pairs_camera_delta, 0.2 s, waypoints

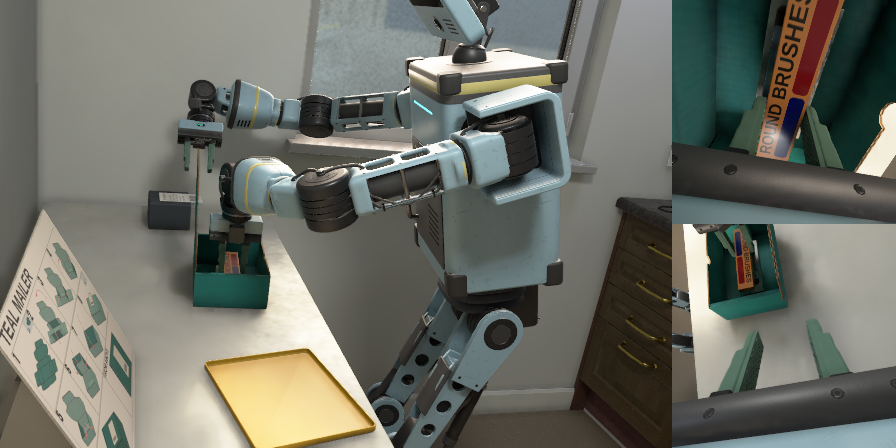R -344 -144 1673, 4 91 -42, -97 -7 -24, 45. L -231 99 1483, -14 94 31, 97 7 22, 35. Base. Camera 636, 13 -94 -31

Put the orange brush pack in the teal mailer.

R: position x=+0 y=+0 z=+1 | L: position x=-1 y=+3 z=+1 grip=+13 | base forward=+0 left=+0 turn_left=+0.0
